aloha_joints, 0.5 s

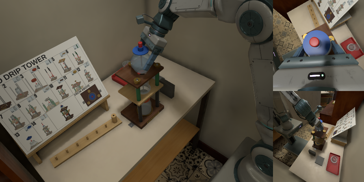R joints 9 21 -4 92 38 68 83, 599 2 321, 19 52 -83, 93 -36 -1, 85. Torso joints 433. Camera 88 473 844, 54 -46 -70, -69 -72 -7
[0.165, 0.363, -0.077, 1.599, 0.660, 1.188, 1.454, 0.77, 0.433]

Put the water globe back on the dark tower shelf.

[0.166, 0.373, -0.074, 1.627, 0.670, 1.157, 1.430, 0.72, 0.433]
